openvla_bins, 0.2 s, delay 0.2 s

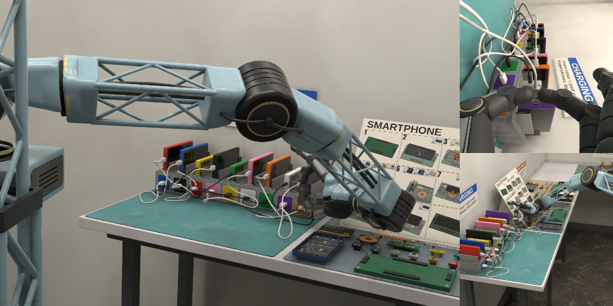R 182 80 1645, -66 -17 73, 10 -99 -14, 5, tips 0 -16 159, 30 94 176, 0 12 160, -30 95 176. Camera 495, 5 -98 -20

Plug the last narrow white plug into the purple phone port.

129 128 130 128 128 128 1 128 128 128 128 128 128 128 128 128 128 128 128
